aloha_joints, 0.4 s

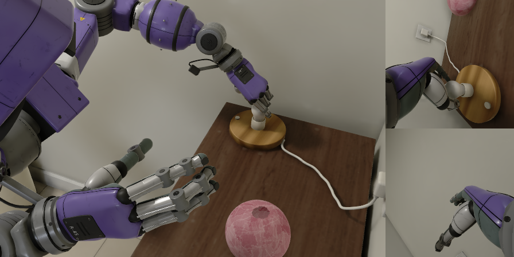R joints 92 21 -32 142 8 -69 118, 465 15 401, 39 91 16, 82 -42 39, 96, tips 15 -12 123, 21 106 124, 4 106 125, -13 107 122. L joints 77 112 -54 100 117 -33 -62, 449 569 87, 30 42 -86, -81 58 0, 34, tips 16 -14 124, 15 -81 126, 6 -44 70, -10 -41 62. Torso joints 301. Camera 624 -293 730, -30 71 -64, 92 39 1
[1.350, 1.956, -0.936, 1.742, 2.047, -0.580, -1.085, 0.35, 0.016, -0.014, 0.124, 0.015, -0.081, 0.126, 0.006, -0.044, 0.070, -0.010, -0.041, 0.062, 1.604, 0.363, -0.550, 2.480, 0.146, -1.208, 2.065, 1.00, 0.015, -0.012, 0.123, 0.021, 0.106, 0.124, 0.004, 0.106, 0.125, -0.013, 0.107, 0.122, 0.301]

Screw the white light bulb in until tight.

[1.236, 1.993, -0.877, 1.789, 1.926, -0.497, -0.864, 0.35, 0.016, -0.013, 0.124, 0.015, -0.081, 0.126, 0.006, -0.043, 0.074, -0.010, -0.041, 0.066, 1.603, 0.364, -0.549, 2.480, 0.147, -1.207, 2.066, 1.00, 0.015, -0.012, 0.123, 0.021, 0.106, 0.124, 0.004, 0.106, 0.125, -0.013, 0.107, 0.122, 0.301]
